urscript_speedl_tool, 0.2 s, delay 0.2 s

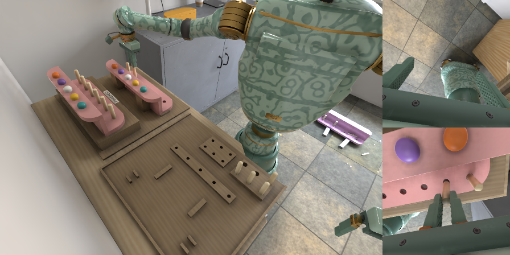R -265 521 895, 0 100 -1, -69 1 72, 14. L 453 527 120, 0 100 0, -91 0 42, 110. Base. Camera 638, 3 74 68, 100 -5 0

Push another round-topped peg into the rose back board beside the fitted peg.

speedl(in_tool([0.002, -0.002, 0.042, 0.00, 0.00, 0.00]), a=5) # right
rq_move(255) # right
speedl(in_tool([0.000, 0.000, 0.000, 0.00, 0.00, 0.00]), a=5) # left
rq_move(0) # left
set_base([0.000, 0.000, 0.00])
